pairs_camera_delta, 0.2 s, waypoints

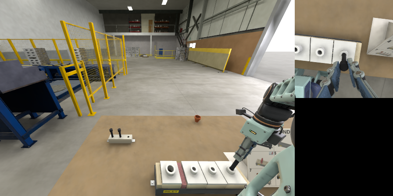R 399 242 417, 0 89 46, 93 -17 33, 20. Base. Camera 654, 0 -89 -46

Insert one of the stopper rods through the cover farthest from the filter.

position x=+0 y=+20 z=+11 rotation rx=+0.0 ry=+0.0 rz=+0.1 grip=-8 | base forward=+0 left=+0 turn_left=+0.0
